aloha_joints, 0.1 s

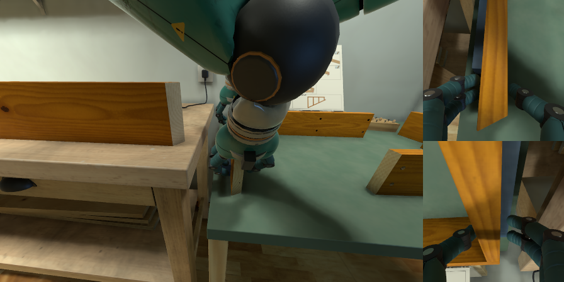R joints 104 29 -97 56 -103 55 155, 714 -76 81, 51 -5 -86, 9 100 0, 36, tips 0 -27 145, 12 26 147, -12 26 146. L joints 113 23 -105 110 -127 72 29, 451 -56 53, 56 -5 -83, -9 -100 -1, 36, tips 0 27 146, 12 -26 146, -12 -26 147. Torso joints 455. Base. Head 0 25. Camera 199 0 233, 91 0 -42, 0 -100 0
[1.969, 0.400, -1.828, 1.912, -2.222, 1.248, 0.505, 0.29, 0.000, 0.027, 0.146, 0.012, -0.026, 0.146, -0.012, -0.026, 0.147, 1.822, 0.511, -1.700, 0.985, -1.805, 0.958, 2.701, 0.29, 0.000, -0.027, 0.145, 0.012, 0.026, 0.147, -0.012, 0.026, 0.146, 0.455, 0.000, 0.000, 0.000, 0.000, 0.435]

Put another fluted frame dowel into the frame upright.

[2.021, 0.429, -1.781, 2.009, -2.169, 1.307, 0.533, 0.29, 0.000, 0.027, 0.145, 0.012, -0.027, 0.146, -0.012, -0.027, 0.146, 1.906, 0.606, -1.686, 1.170, -1.805, 1.038, 2.779, 0.15, 0.000, -0.015, 0.145, 0.012, 0.015, 0.146, -0.012, 0.015, 0.146, 0.456, 0.000, 0.000, 0.000, 0.000, 0.434]
